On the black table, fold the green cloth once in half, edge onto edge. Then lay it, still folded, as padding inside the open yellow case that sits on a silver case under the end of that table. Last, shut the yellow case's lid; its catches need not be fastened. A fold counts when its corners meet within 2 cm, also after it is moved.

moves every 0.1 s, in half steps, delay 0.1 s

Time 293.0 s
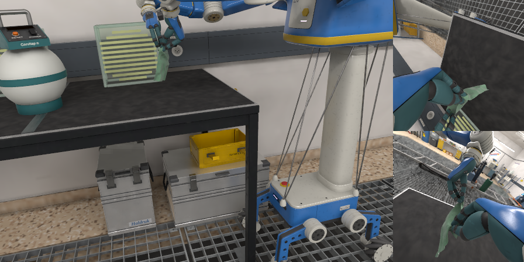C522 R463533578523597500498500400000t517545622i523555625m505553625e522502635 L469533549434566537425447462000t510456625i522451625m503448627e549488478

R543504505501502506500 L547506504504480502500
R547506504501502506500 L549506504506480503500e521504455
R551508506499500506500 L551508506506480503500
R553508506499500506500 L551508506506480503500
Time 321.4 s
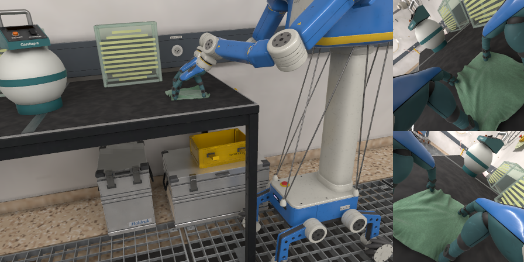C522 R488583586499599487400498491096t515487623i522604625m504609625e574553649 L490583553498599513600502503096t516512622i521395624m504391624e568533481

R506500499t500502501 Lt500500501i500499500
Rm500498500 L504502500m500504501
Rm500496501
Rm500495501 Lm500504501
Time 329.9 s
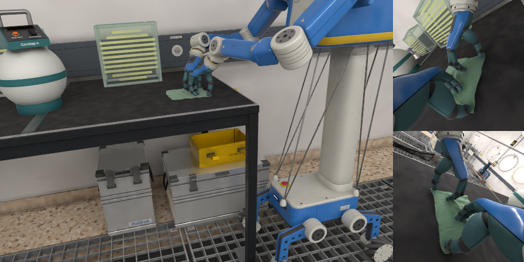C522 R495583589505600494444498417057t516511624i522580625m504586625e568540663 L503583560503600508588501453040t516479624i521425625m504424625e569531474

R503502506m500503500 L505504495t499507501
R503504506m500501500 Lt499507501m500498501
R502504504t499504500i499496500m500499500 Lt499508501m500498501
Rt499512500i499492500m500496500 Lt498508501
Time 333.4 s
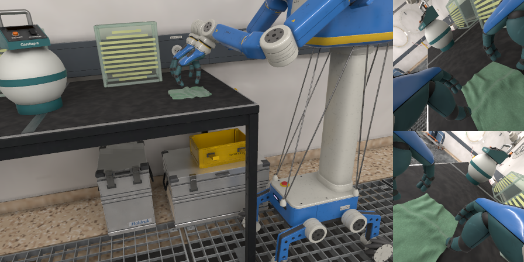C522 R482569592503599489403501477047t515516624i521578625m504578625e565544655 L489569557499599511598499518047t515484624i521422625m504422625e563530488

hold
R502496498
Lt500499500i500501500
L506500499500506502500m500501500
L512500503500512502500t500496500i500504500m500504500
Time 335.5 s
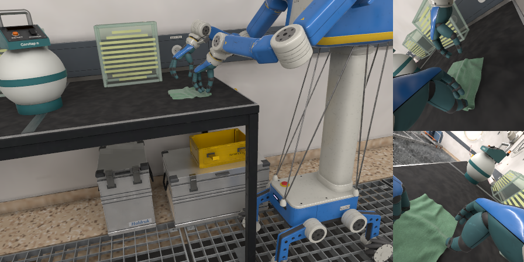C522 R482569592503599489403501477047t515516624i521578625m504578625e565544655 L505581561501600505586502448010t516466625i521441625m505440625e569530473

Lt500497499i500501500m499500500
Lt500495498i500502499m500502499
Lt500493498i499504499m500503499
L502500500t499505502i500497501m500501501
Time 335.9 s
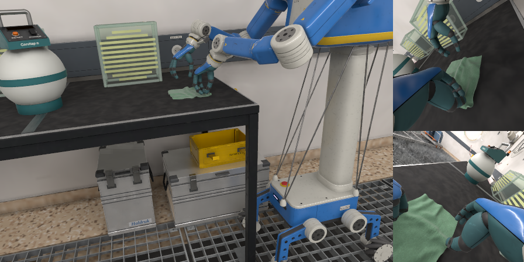C522 R482569592503599489403501477047t515516624i521578625m504578625e565544655 L505581561501600505585501448000t516459622i521445624m504441624e569530473

L502506500
L504508500m500499501
L504508498
L502506498
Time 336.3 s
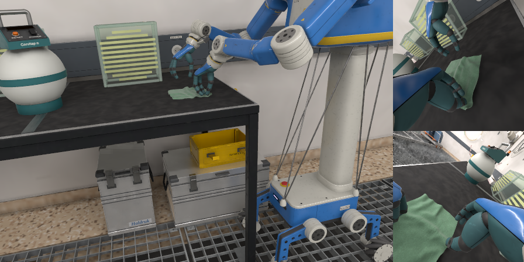C522 R482569592503599489403501477047t515516624i521578625m504578625e565544655 L506583561501600505585502448006t515464624i521442625m504442625e569530474

L502506498
Lt500502500
Lm500499500
hold
Lt501502500
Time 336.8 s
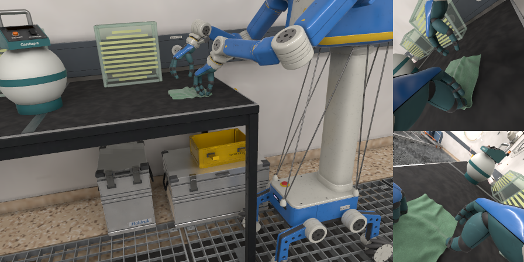C522 R482569592503599489403501477047t515516624i521578625m504578625e565544655 L505583561501600505585502448007t515464624i521442625m504442625e569530474

Lt501504500i500498500m500497501
L504504498
L506502497t501507501i500496500m499494501
L505500495m499494501
L505502495t500509501i500496500m499492501
L507502495m500493501
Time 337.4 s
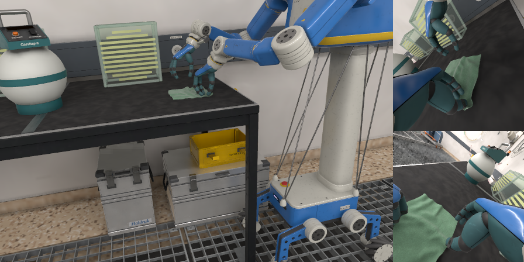C522 R482569592503599489403501477047t515516624i521578625m504578625e565544655 L506583561501600505585502448014t516467624i521438625m504438625e569531474

L507500495t500510501i500497500m500492501
L507502493t500509501
Lt500510501i500497500m500493501
L505502495i500497500
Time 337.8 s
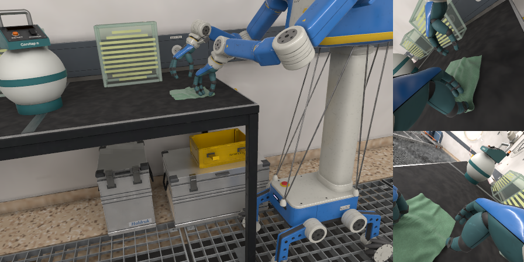C522 R482569592503599489403501477047t515516624i521578625m504578625e565544655 L507583560501600505585502448025t515473624i521435625m504432625e570531473

L507502495t500509501i500496500m501494501
L507502495
L507502495
L505502495t501503500
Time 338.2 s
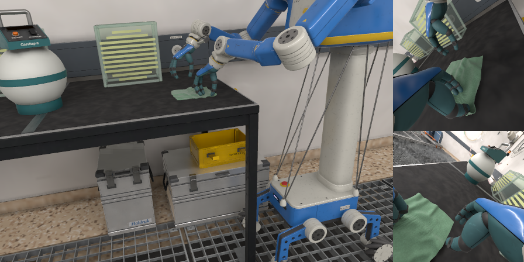C522 R482569592503599489403501477047t515516624i521578625m504578625e565544655 L507583560501600505585502448035t515479624i521431625m505427626e570531472

Lt501493499i500503499m500502499
Lt501485497i500508498m500505498
L502500498t501478495i499512497m500508498
Lt501481495i499510498
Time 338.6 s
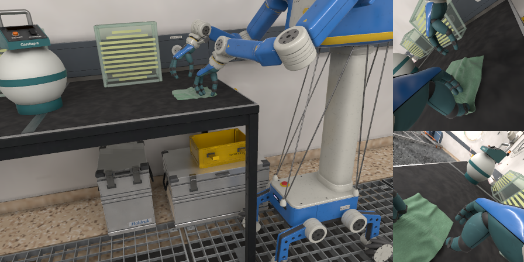C522 R482569592503599489403501477047t515516624i521578625m504578625e565544655 L508583559502600505585501448022t516470623i521436624m505430624e571531472

Lt501491498i500505499m500504500
Lt500501501i500500501
Lt498519505i501488503m499496502
Lm499495502
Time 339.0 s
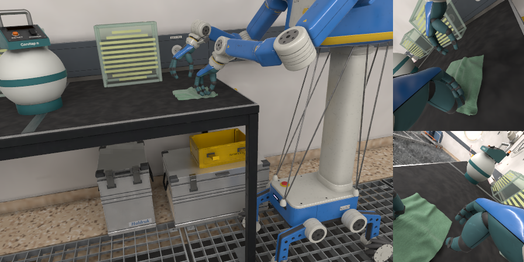C522 R482569592503599489403501477047t515516624i521578625m504578625e565544655 L508583559501600505585501448005t516459621i521442623m505435624e571531472

Lt499514503
Lm500496501
Lt500505501
hold
Lt501505500m500497500
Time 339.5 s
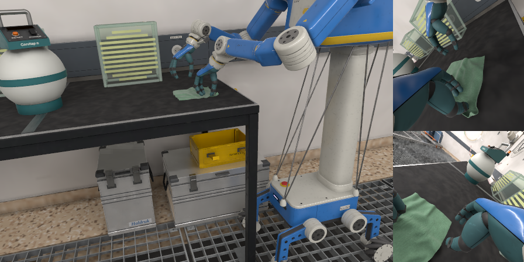C522 R482569592503599489403501477047t515516624i521578625m504578625e565544655 L508583560501600505585502448028t515474624i521431625m504431625e571531472

hold
R502498498500498500500t500501500i500499500m500499500
R503500494500492500500t500505500i500496500m500498500
R503500488500486500500t500501500i500498500
R502502480500476500500t500509499i500494499m500497499 Lt500502501m500500501
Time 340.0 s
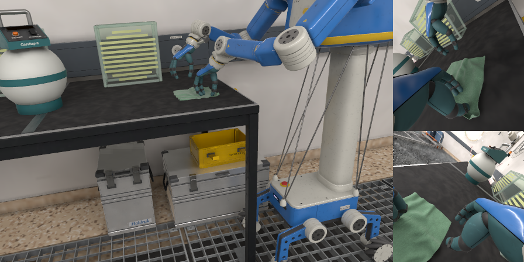C522 R482570591504599489404501473043t515518624i521576625m504577625e564544656 L508583559501600505585501448031t515476624i521431625m504429625e571531472

R503506475500468502500t500504500i500495500m500495500
R503508471500464502500m500495500
R502508470500462500500t500501501i500497501m500491501 Lm500500501
R502508470500460500500t500502501i500496500m500495500
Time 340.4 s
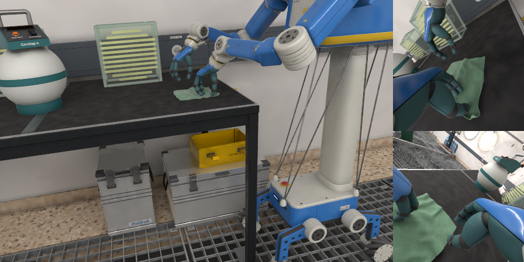C522 R482572586505599491412500452033t515523624i521571625m504572625e561542656 L508583560501600505585502448031t515477625i521431625m504430626e571531472

R502508470500460500500t500509500i500495500m500495500
R503508471500464500500t500504500i500494500m500494500 Lt500501500
R501506476500468502500t500505500i500495500
R504508479500474502500t500504500i500494500m500494500
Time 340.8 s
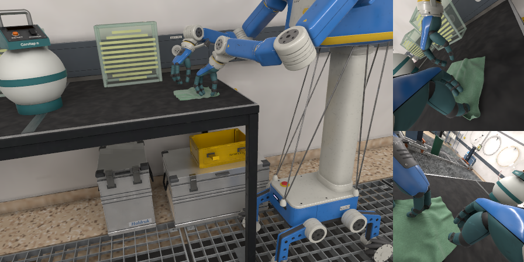C522 R482574580508599493428500431021t515528624i521565626m504564626e556539654 L508583560501600505585502448031t515477625i521431625m504431626e571531472

R504510483500480500500i500494500m500495500 Lt500500501m500499500
R506514485500484500500t500505500
R506516485500486500500t500505500i500495500m500496500
R507516487500486500500t500505500 Lt500500499m500500499
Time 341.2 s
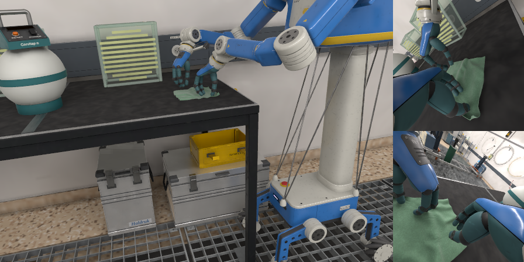C522 R483577577508600494439500421010t515533625i521558626m504558626e555539653 L508583560501600505585502448030t515476625i521431625m504430626e571531472

R507516487500486500500t500505500i500494500m500494500 Lt500500499
R507516487500486500500t500505500i500494500m500494500 Lm500501500
R505512489500490500500t500505500
Rt500503500i500497499m500498499
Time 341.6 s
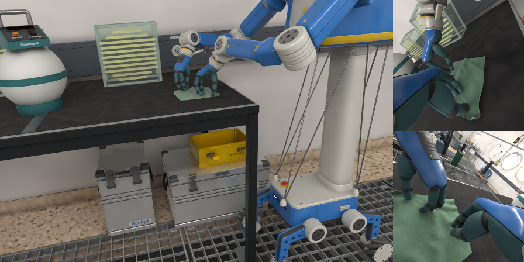C522 R484581575509599495447500415000t516539625i521553626m504552626e554539651 L508583559502600505585501448030t515476624i521431625m504431625e571531472

R502500498500498500500t500509497i500493497m500497498
Rt501515494i499489495m500495497
Rt501516494i499489496 Lt499500500
R502498498t501506498i499495498m500499500 Lm500499500
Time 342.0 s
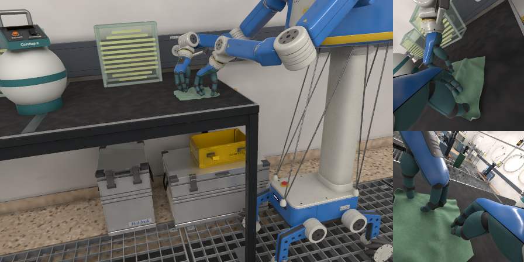C522 R484581575509599495448500414000t515543624i521551626m504549624e554540651 L508583559501600505585502448030t515476624i521431625m504431625e571531472

R502504498t501502500i500497499m500500501
R502508500t501501499
R504512500i500497499
R504510500t500504498i500496498m500498499
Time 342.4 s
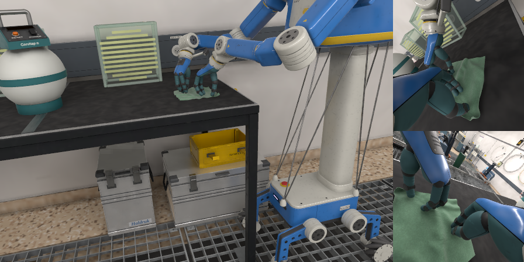C522 R484583574509599495448500415000t515541624i522551626m504549625e554540650 L508583559502600505585501448030t515476624i521431625m504431625e571531472

R504510500t501514495i499489496m501496498
Rt503523490i498483493m501494497
R502508500t504525489i497482492m501494497
hold
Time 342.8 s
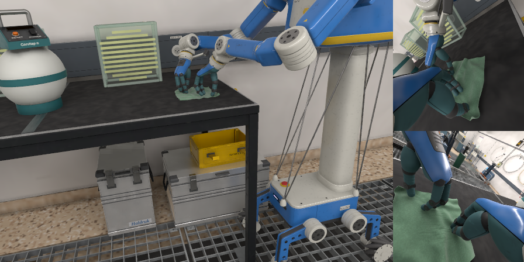C522 R484583574508600495448500414000t514544623i520550625m505545623e554540650 L508583559501600505585502448030t515476624i521431625m504430625e571531472

Lt501500501
hold
L502500498
L504500498
L505500495
L507500495
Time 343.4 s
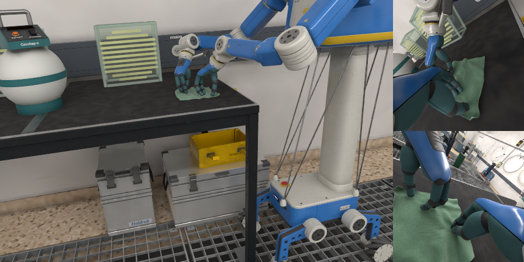C522 R484583574508600495448500414000t515544623i521550625m505545623e554540650 L508583559501600505585501448029t515474625i521431625m504430625e571531472

L507500493t501502500
L507500493
L507500493t500503500
L507500495
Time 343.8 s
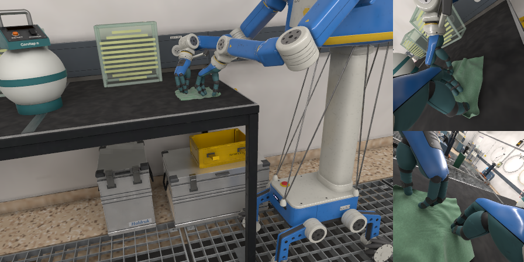C522 R484583574508600495448500414000t515544623i521550625m505545623e554540650 L510583558501600505585502448029t516475625i521431625m504430625e572531470

L507500495
L507500495
L507500495
L507500495t499503500
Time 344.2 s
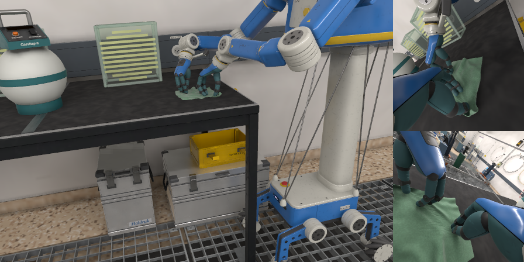C522 R484583574508599495448500414000t515544623i521550625m505545623e554540650 L511583557501600505585502448029t516475624i521431625m504430625e573531469

L507500495
Lt499504500m500501500
hold
hold
hold
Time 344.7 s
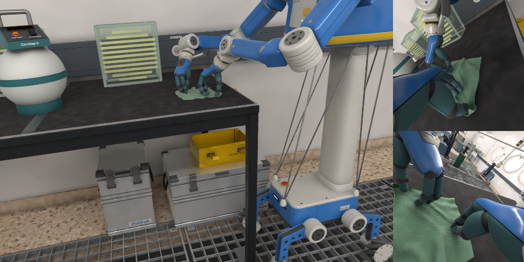C522 R484583574508599495448500414000t515544623i521550625m505545623e554540650 L512583557501600505585502448031t515477624i521431625m504430625e573532469

L502500498
L503500496
L505500495
L507500495t500502501m500502500
L507500493
L507500493t500501501
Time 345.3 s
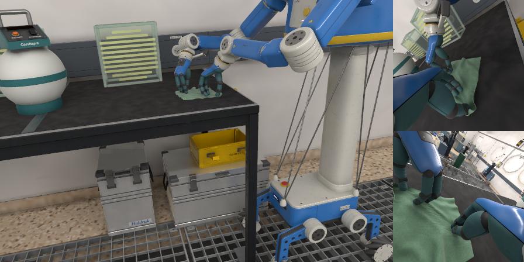C522 R484583574508599495448500414000t515544623i521550625m505545623e554540650 L513583556501600505585502448030t515476624i521431625m504431625e574532468

L507500495
L507500495m500499500
L507500495t500504500
L507500495
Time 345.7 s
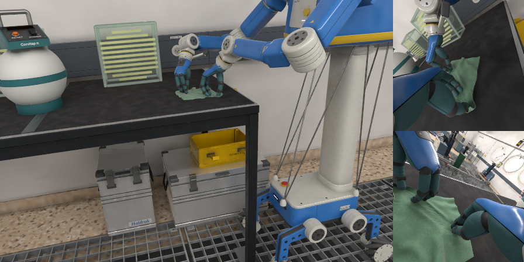C522 R484583574508599495448500414000t515544623i521550625m505546623e554540650 L514583556501600505585502448028t515474624i521431625m504431625e575532467

L507500495t500505500
L505500493
L505500495
hold
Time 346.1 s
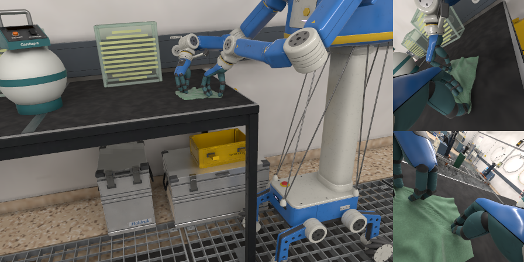C522 R484583574508599495448500414000t515544623i521550625m505546623e554540650 L515583555501600505585502448031t515476624i521431625m504430626e576532466

hold
L502500498t501502501m500501499
hold
Lm500501500
L504500498
L506500497
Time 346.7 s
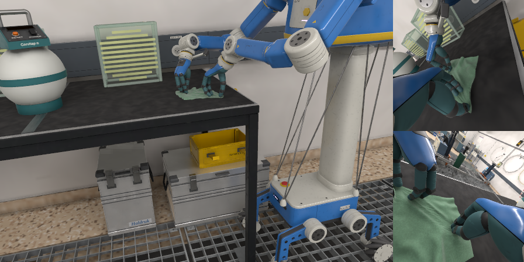C522 R484583574508599495448500414000t515544623i521550625m505545623e554540650 L516583554501600505585502448030t515476625i521431625m504431625e576532466

L506500497
L506500497
L508500497t500503500
L508500499
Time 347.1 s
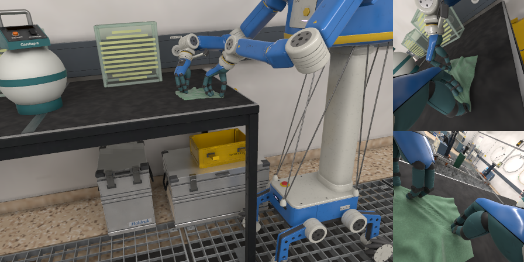C522 R484583574508599495448500414000t515544623i521550625m505545623e554540650 L517583554501600505585502448030t515476625i521431625m504431625e577532465

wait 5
Lt500501501
hold
hold
hold
R502492502 L500488498
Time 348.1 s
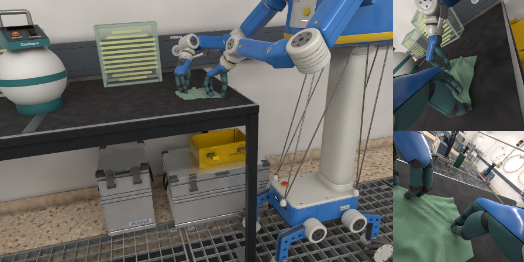C522 R484583574508600495448500414000t515544623i521550625m505545623e554540650 L518583554501600505585502448030t515476625i521431625m504431625e577532465

R502478502t503522490 L500474498t499502500i500499500m500499500
R502462504500506500500t503516493i499487494m499498498 L496460498500496500500t500501499
R505458505500512500500t501503498i500498498m499505500 L494458499500492500500i500498500m500498500
R508466513500520500500t500491501i499509500m499511501 L488466499502486502500
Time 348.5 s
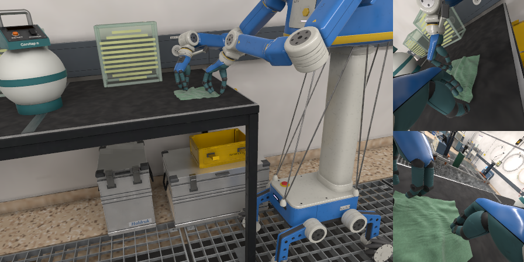C522 R484578575509599495445500417000t515545623i524550625m504547623e554539652 L517577554502600505587501450032t515477624i521430625m504430625e576531464

R510478517500528500500t500491501i497507500m500510502 L480478500502478500500t500502500i500497500m500498500
R511486521500532500500t500487502i499511500m500512502 L472486499502472500500i500498500
R511486523500536500500t500493501i499506500 L468484500502468500500t500503500i500497500m500497500
R511486523500536500500t500491500i500509500m500510500 L468486498502466500500
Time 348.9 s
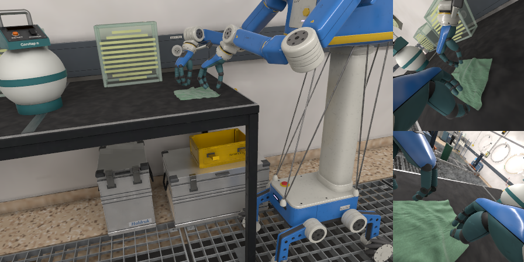C522 R486574579507599493428500431012t515533624i521561625m504560625e559540655 L511573554501600507594502467037t515479624i521427625m504428625e574532469

R513484521500536500500t500495500i500505500m500505500 L468484498502466500500t500503500i500497500m500497500
R513484521500536500500t500491500i500508500m500508500 L468484500502466500500
R513484521500536500500t500495500i500505500m500505500 L468484498502468500500t500503500i500497500m500497500
R511484521500536500500t500491500i500508500m500508500 L470486498502468500500m500498500e481498530
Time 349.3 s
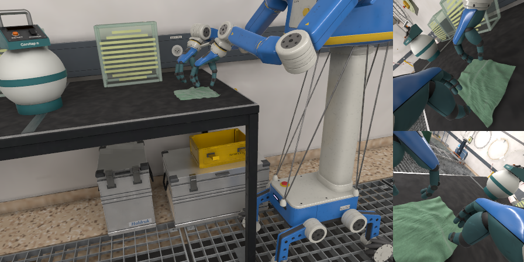C522 R488572584505599491412500452029t515525624i521569625m504569625e564543657 L504571554500600509600501491043t515482624i521424625m504424625e571534475

R511484521500536500500t500495500i500504500m500504500 L470486498502468500500t500502500i500498500m500498500e481496528
R510488519500532500500t500493500i500507500m500507500 L474486499502472500500
R510488515500526500500t500495500 L478488499502478500500t500502500i500499500m500499500
R507490511502520500500t500495500i500504500m500505500 L486490498502484500500m500499500
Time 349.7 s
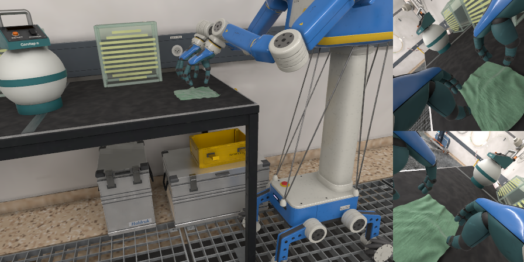C522 R489569588503599489404500473043t515518624i521576625m504576625e568545657 L498568554499599510599500510046t515484624i521422625m504422625e568533481

R507492505502514500500m500502500 L492494499500488500500
R504496502 L498496498500494500500
hold
hold
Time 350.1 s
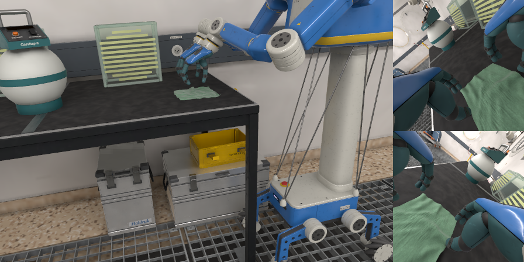C522 R490569589503599490402501479048t515515624i521578625m504578625e569546656 L496568554498599510599500516048t515485624i521422625m504422625e567533483

hold
L508498501500506500500t501499500i500501500m500501500
L516502502498514500500i499500500
L527504503498522500500t501493499i500504499m500503499
L533506506496528500500t500495500i500505500m500505500
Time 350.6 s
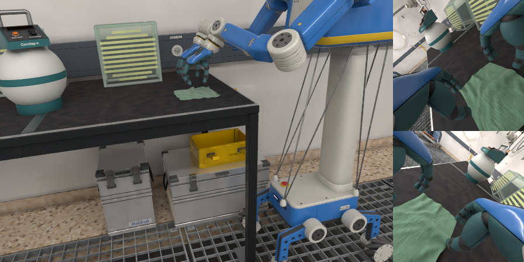C522 R490569589503599490402501479048t515515624i521578625m504578625e568546656 L499569554499600509600500507045t515483624i521423625m504423625e568533480

L539508507496534500500t500496500m500505500
L543510507496538500500t500497500i500503500m500504500
L545510509496540500500t500497500i500504500m500505500
L543508509496540500500t500497500i500504500m500505500
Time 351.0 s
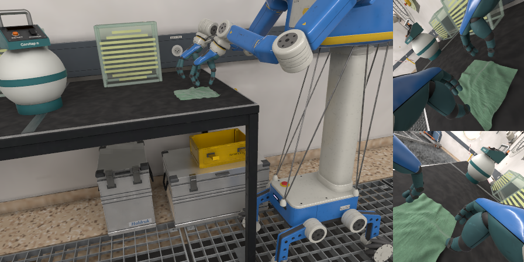C522 R490569589503599490402501479048t515515624i521578625m504578625e568546656 L507571556501600506598501481034t516478624i521428625m504429625e571533475

L539508507496536500500t500497500i500504500m500505500e505488473
L535508506496530500500t500497500i500504500m500505500e503488477
L524510501496524500500t499497500i500504500e502492484
L516514500498518500500t499497500i500504500m500503500e503496488
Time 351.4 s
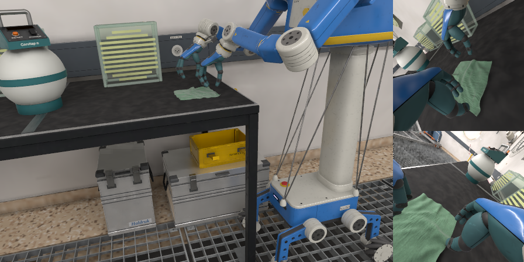C522 R490569589503599490402501479048t515515624i521578625m504578625e568546656 L514573557501600503592500460025t515475624i521434625m504435625e572531470

L510518497498516502500t500497500i500503500
L510520497496514502500t500496500i500503500m500502500
L508520497496512502500t500499500
L506516497498510500500t500495499i500503499m500503499
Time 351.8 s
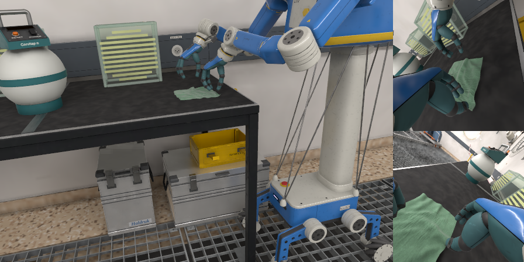C522 R490569589503599490402501479048t515515624i521578625m504578625e568546656 L515578557500600501587500451019t515471624i521437625m504437625e573531469

L504510498500506500500t500497500i500501500m500501500
Lt501493498i500504499m500502499
Lt501486496i499509497m500504498
Lt500499500i500501500m500501500
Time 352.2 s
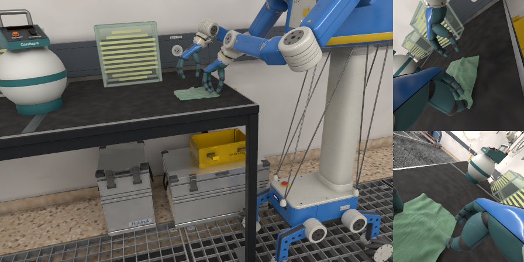C522 R490569589503599490402501479048t515515624i521578625m504578625e568546656 L515579557500600501586500448007t516464622i521442624m504440624e573531468

L504498498t500497500i500501500m500501500
L507504495t499508503i501493503m500496502
L511512493i500495501m500497501
L513512492i500496501
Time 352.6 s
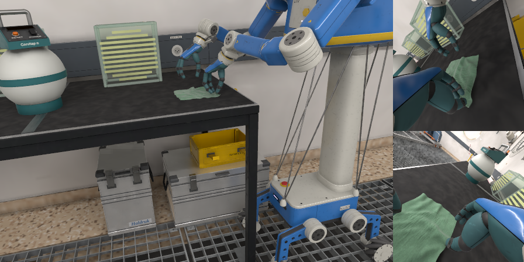C522 R490569589503599490402501479048t515515624i521578625m504578625e568546656 L516581556500600500586500449013t515466624i521439625m504438625e574532468

L513510492
hold
L504500498
hold
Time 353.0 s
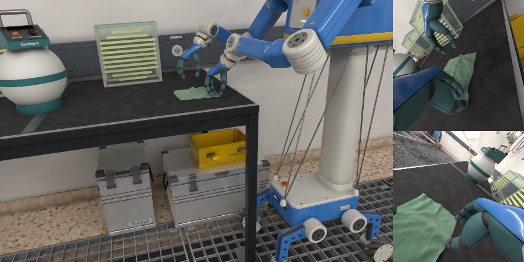C522 R490569589503599490402501479048t515515624i521578625m504578625e568546656 L518582555500600501586500448016t515468624i521437625m504438625e576533467

hold
L502498498
L502502498
L502506498
L502506500
L504506500
